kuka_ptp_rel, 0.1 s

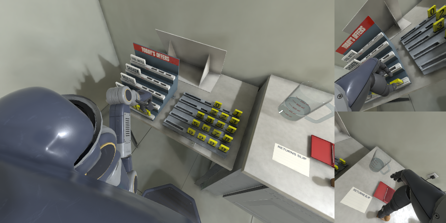R joints 60 69 -48 98 56 -97 17, 516 -338 1119, 0 0 -100, 100 0 0, 96, tips 15 -12 123, 21 106 124, 4 106 125, -13 107 122, -28 104 102. L joints 8 0 27 117 17 -83 -26, 395 349 889, 1 1 -100, -99 -11 -2, 11, tips 15 -28 124, 16 -64 125, 7 -44 67, -10 -42 59, -22 -42 53. Torso joints 620. Base. Head 32 56. Camera 93 37 1470, 48 30 -83, 53 -85 0

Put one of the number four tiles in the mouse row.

L: PTP_REL {A1 -2.08, A2 0.95, A3 -1.99, A4 1.33, A5 -2.64, A6 -1.33, A7 3.71}
L: GRIP(10.3)
L: SET_middle({middle_x 0.0, middle_y 0.2, middle_z 2.4})
L: SET_ring({ring_x 0.0, ring_y 1.2, ring_z 1.5})
L: SET_little({little_x 0.4, little_y 0.7, little_z 1.3})
